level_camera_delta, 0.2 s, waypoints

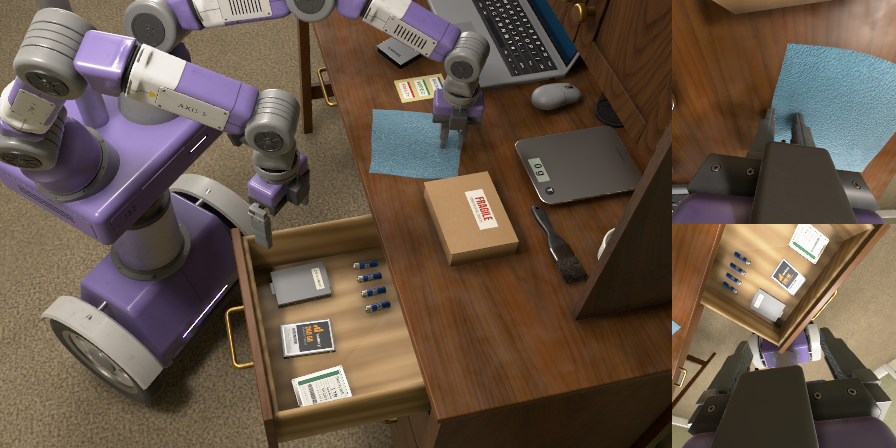R -86 977 723, 0 100 0, -54 0 -84, 94. L 239 1132 1034, 0 100 0, -100 0 7, 25. Camera 1300, 0 81 59, 100 0 0

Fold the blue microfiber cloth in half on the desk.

L500503500499500500495
